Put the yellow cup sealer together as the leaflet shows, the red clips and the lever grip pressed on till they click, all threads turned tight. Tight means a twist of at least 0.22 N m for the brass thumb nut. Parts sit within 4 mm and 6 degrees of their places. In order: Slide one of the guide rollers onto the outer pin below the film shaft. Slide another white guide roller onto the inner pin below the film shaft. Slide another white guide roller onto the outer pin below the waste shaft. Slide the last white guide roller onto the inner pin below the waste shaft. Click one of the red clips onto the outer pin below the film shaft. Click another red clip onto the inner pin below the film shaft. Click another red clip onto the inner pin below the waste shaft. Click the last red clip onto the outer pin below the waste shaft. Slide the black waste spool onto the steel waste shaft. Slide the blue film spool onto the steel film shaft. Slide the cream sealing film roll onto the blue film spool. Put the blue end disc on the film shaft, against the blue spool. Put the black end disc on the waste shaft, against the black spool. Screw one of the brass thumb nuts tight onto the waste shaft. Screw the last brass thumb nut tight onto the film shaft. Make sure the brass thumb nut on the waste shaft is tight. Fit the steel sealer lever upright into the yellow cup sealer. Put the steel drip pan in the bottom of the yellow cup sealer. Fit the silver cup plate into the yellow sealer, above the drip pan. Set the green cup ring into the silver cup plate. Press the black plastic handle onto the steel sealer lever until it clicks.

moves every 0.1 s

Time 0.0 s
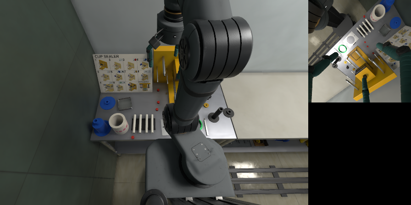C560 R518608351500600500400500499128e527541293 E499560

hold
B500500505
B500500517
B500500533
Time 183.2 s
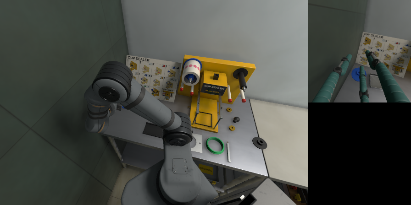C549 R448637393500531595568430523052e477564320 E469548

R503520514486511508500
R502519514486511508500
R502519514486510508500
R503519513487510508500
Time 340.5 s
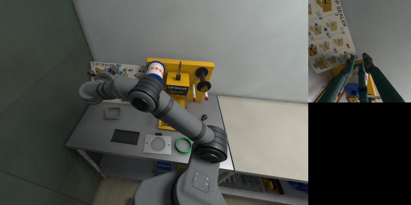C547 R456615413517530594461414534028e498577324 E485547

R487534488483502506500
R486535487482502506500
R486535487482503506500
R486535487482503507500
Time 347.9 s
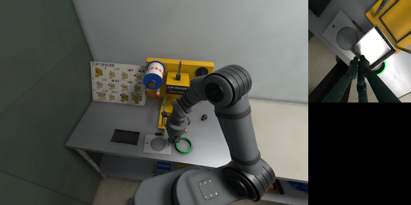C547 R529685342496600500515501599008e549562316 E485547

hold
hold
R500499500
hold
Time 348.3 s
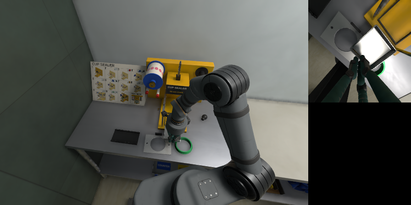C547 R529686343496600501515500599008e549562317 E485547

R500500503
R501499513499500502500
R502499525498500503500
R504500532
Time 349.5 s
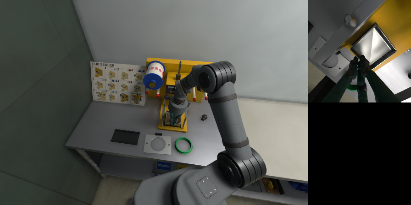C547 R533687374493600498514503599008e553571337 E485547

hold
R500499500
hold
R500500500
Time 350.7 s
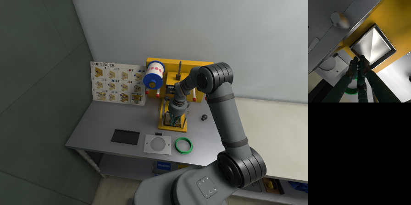C547 R533690375493600499514502599008e553573339 E485547

R503502502501500499500
R501503501503500498500
R500505500504500497500
R500505500503500498500
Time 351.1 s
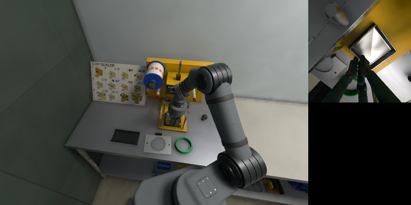C547 R534692375496600502515498599008e552573339 E485547

R500503500502500498500
R499502500
hold
hold
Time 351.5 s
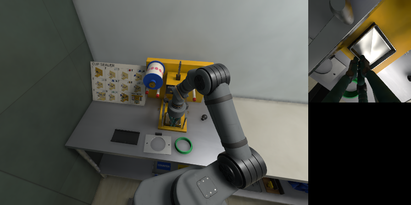C547 R534693375498600504515496599008e550574338 E485547

R500500500500500500512
hold
hold
hold
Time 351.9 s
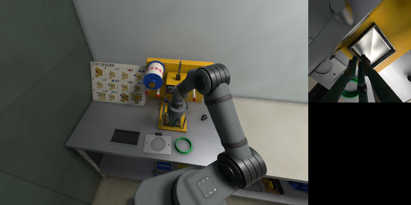C547 R534693375498600504515496599019e550574338 E485547

hold
hold
R500498500
R500486500e504494492
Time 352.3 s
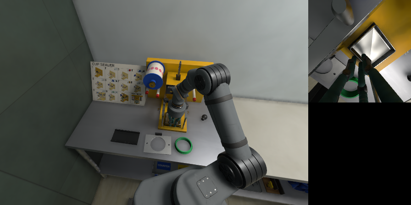C547 R534692375498600504515497599020e550573338 E485547

R499474497500499500514
R492473485
R483480473499499500500
R475489466
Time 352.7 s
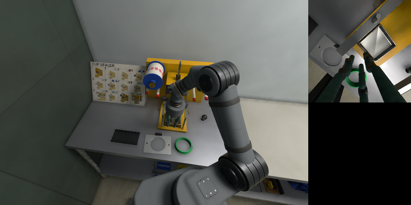C547 R529682367497600504514496599034e550567330 E485547

R468496465498498499500
R461500474497497499500
R458501487497497499500
R470508499
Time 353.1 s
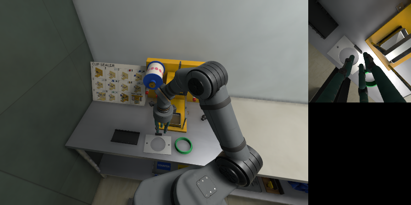C547 R513682358499600501510499600034e541565326 E485547

R485515505
R495515505
R499510503
R500505501
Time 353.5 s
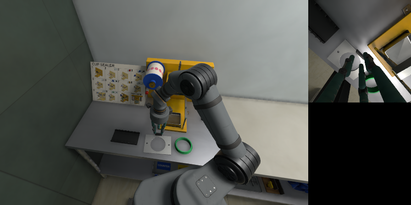C547 R510687359499600500510500600034e536569330 E485547

R501502500500500500500
hold
hold
R500510499
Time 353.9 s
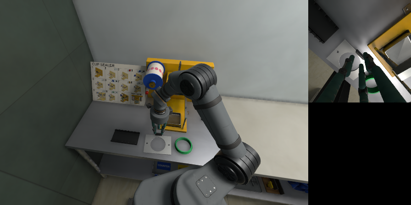C547 R510688360499600501510500600034e536570330 E485547

R500519498500499500500
R500522499
R500520500
R500516500
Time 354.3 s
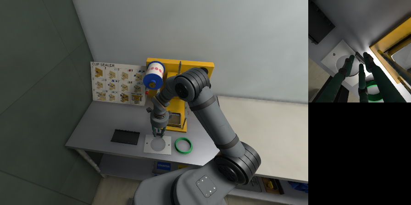C547 R510697359499600500509500600034e533575333 E485547

R500510500
R500505500
hold
hold
R500499499500500500466
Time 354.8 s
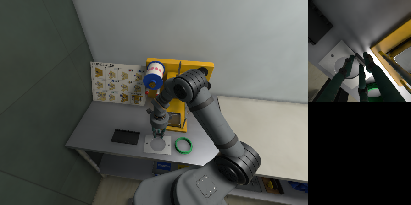C547 R510699359499600500509500600034e532577334 E485547

hold
R500500500
hold
hold
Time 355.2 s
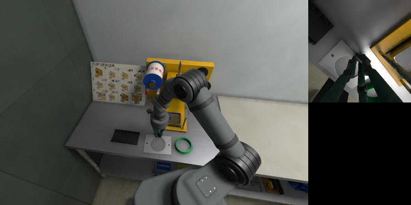C547 R510699359499600500509500600016e532577334 E485547

hold
hold
hold
hold
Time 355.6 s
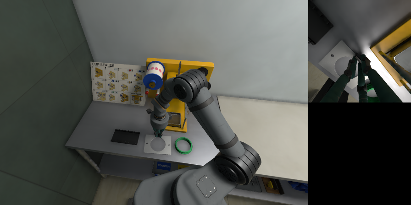C547 R510699359499600500509500600015e532577334 E485547

hold
R500484500e506491493
R500468499500499500500e511481486
R502459494500494500500
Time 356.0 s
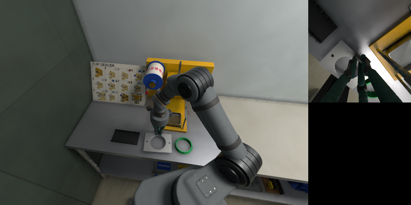C547 R510690359499600501507499600015e535573331 E485547

R503460489500488499500
R503466488499483499500
R504474489499481499500
R505479491499481500500
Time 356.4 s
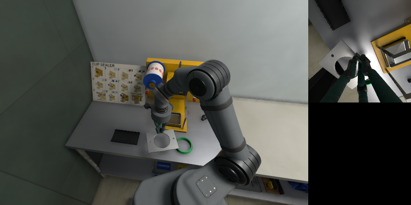C547 R512677354500600501482499598015e540562323 E485547

R505480493499481500500
R505481494499481500500
R504482496500481500500
R505482496500481500500
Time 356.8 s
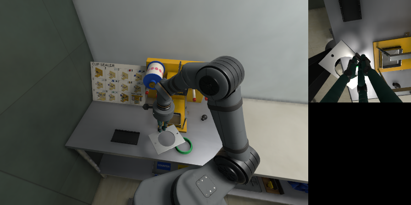C547 R514669351499600501454498589015e544557318 E485547

R506483497499481499500
R506484497499481499500
R505485498500482500500
R505485498500482500500
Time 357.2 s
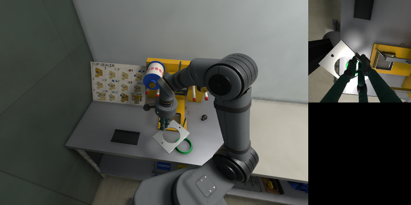C547 R517662350499600501431498572015e548553314 E485547

R506485498499481500500
R505486499499481499500
R505487500500481499500
R505488500500481500500
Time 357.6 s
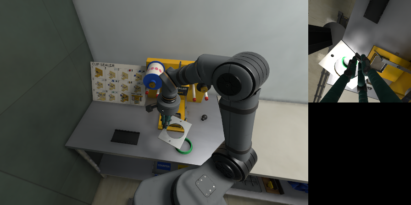C547 R519656350499600501413499549015e552551311 E485547

R506488501499481500500
R506488502499481499500
R505489502500481499500
R505490502500481500500
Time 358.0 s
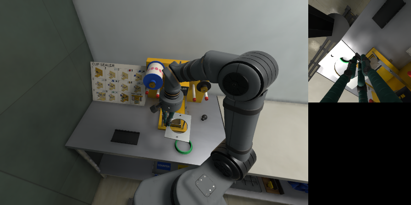C547 R521651351499600501402499522015e554550310 E485547

R506490502500481500500
R506491503500482500500
R505492504500481499500
R505493504500481499500
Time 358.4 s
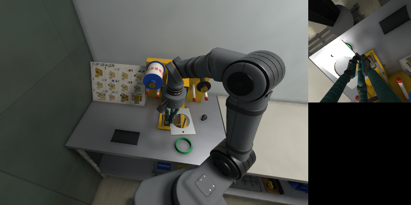C547 R524647352499600500400499493015e556549309 E485547

R505493504500481499500
R505494504500481500500
R505494506500481500500
R505495506500481499500
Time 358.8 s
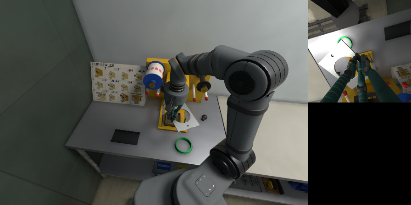C547 R526645354499600500406499465015e557549309 E485547

R505496507500481499500
R505496507500481499500
R506497507500482500500
R505498508500482500500
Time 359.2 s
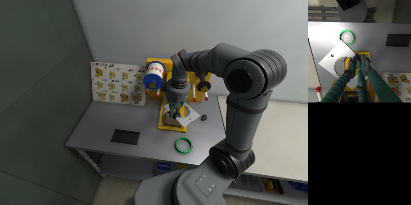C547 R528643357499600500420499440015e557549310 E485547

R505498509500481499500
R505499509501481499500
R505499509501481500500
R505500510500481500500
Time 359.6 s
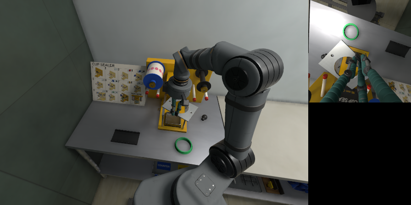C547 R531643361499600500441499419015e557549312 E485547

R505501511500481500500
R504502513501481499500
R504503514501481499500e500508508
R505505517501481500500e499508513
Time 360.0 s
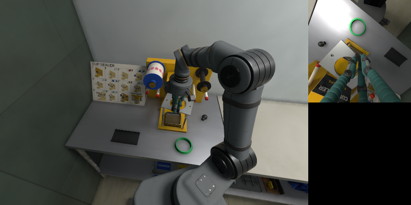C547 R532644367500600500467500406015e557551316 E485547

R506507518500482500500
R504513516501487500500
R502518510501492500500
R502515503501496500500
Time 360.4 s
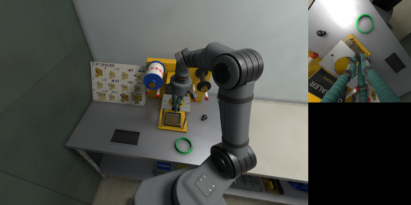C547 R534651373499600500484500401015e556554323 E485547

R501510501
R500505500
hold
hold
hold
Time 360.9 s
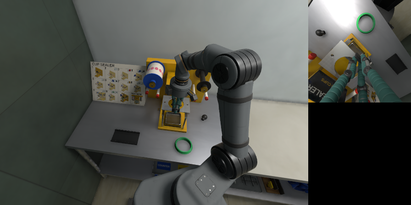C547 R534653373499600500484500401015e555555324 E485547

hold
R499504500500499500500
R498508500499499499500
R498508500
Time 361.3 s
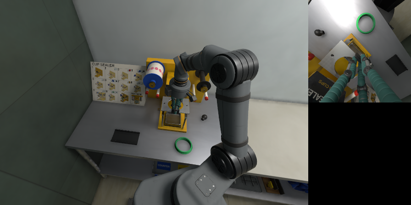C547 R533655373500600499485499401015e554555325 E485547

R499507500
R500507499
R501507500
R500507500
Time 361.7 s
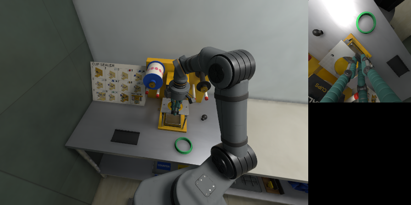C547 R533658373500600499485499401015e554556326 E485547

R500507500
hold
hold
hold
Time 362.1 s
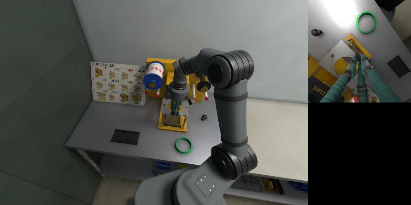C547 R533660373500600499485499401015e554557327 E485547

R500500500
R500500500500500500513
hold
hold
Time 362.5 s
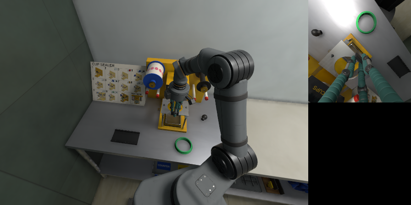C547 R534660373500600499485499401026e554557327 E485547

hold
R500498500
R500487500
R500474498
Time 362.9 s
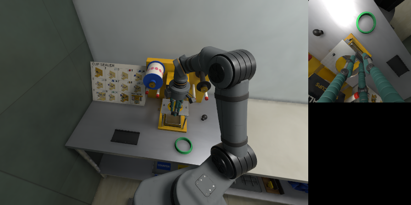C547 R534656373500600499485499401028e554556326 E485547

R503472486500502500500
R507478472500505500500
R513494462499507499500
R518510459499509499500
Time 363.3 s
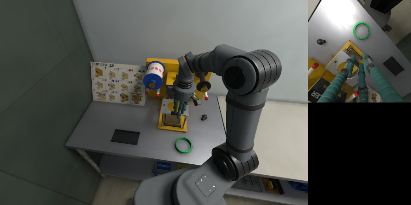C547 R538650361501600499477500403028e558551315 E485547

R521524465499511500500
R523534473500511501500
R523541483500511501500
R521544492499510500500e503514515
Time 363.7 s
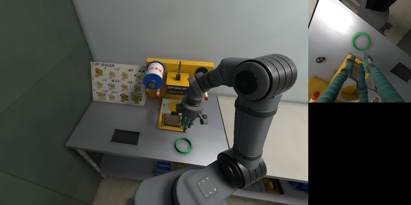C547 R547665350500600500461499408028e563551310 E485547

R518545501499509500500
R516544506500507500500
R511536506501504500500
R506528504501502500500
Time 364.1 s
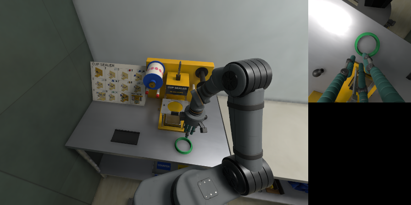C547 R553683352500600499453499412028e562559321 E485547

R502518501
R500510500
R499505500
hold
